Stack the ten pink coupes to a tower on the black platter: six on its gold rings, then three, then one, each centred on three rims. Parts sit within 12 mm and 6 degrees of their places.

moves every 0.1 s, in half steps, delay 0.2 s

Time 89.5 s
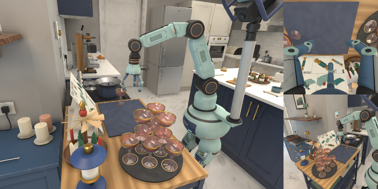C523 R489594501500600499485499401089t500447646i546526646m454526647e572505509

R457536592
R460534589
R460534589
R459536591
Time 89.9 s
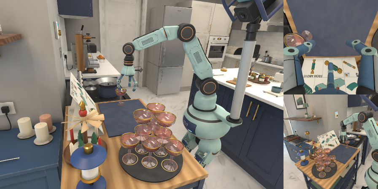C523 R481601518501600499485499401089t500447646i546526646m454526647e563510515

R463534586
R467530578
R473522561
R479516544
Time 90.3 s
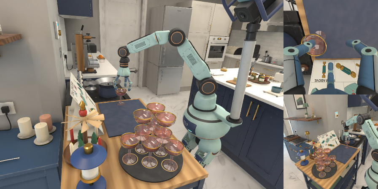C523 R473608537501600499485499401089t500447646i546526646m454526647e553518523

R487510528
R495504511
R500500500502500500500
R500500498
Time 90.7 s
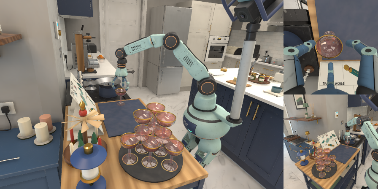C523 R469611546500600499485499401089t500447646i546526646m454526647e550522526

hold
hold
R498510500t500494500i506504500m494504500
R497518497
